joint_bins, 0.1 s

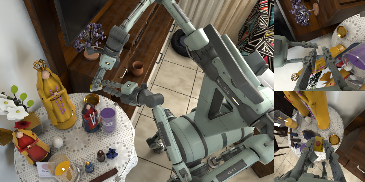R joints -29 117 37 114 99 -57 -111, 574 -296 241, 49 12 -86, -35 -88 -32, 33. L joints 67 8 -67 107 -144 57 -59, 535 -261 245, 48 -78 -40, -13 38 -91, 23. Torso joints 203. Camera 687 238 947, -31 -50 -81, -90 42 8

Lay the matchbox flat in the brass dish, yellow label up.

126 128 123 132 115 132 132 67 128 138 132 141 133 132 129 51 128
